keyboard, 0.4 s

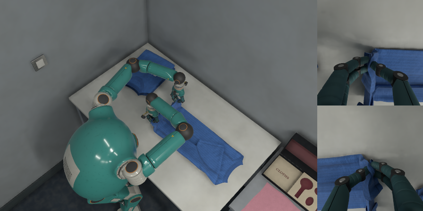R -43 1717 1039, 0 100 0, -69 0 72, 2, tips 0 -7 145, 12 10 147, -12 13 145. L 119 1717 1189, 0 100 -1, 70 -1 -71, 0, tips 0 8 142, 12 -9 145, -12 -9 145. Base. Camera 1801, 0 83 56, 100 0 0

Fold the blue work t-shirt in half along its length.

R> d15 r18 s15 x2 L> d13 r17 s14 x1
